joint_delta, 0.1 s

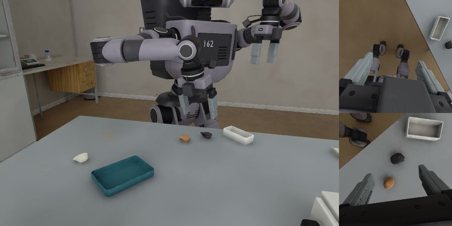R joints 70 71 -68 110 -83 85 -71, 404 -313 99, 2 27 -96, 95 29 10, 94. L joints 112 8 -88 84 111 -97 78, 404 -3 252, 0 0 -100, 0 -100 0, 94. Torso joints 327. Camera 888 -777 332, -77 54 -34, 57 82 3

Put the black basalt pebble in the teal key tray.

R570445411505459525590500
